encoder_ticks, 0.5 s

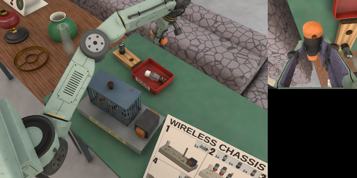R joints -36 115 114 44 -104 -95 -95, 870 257 135, -2 34 -94, -100 -5 0, 32. Torso joints 619. Base. Camera 324 -357 833, 32 49 -81, 83 -56 -2
1642,3358,3343,2545,863,967,965,32,619,0,0,2048

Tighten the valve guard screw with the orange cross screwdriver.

1416,3358,3025,2801,855,938,786,0,619,0,0,2048
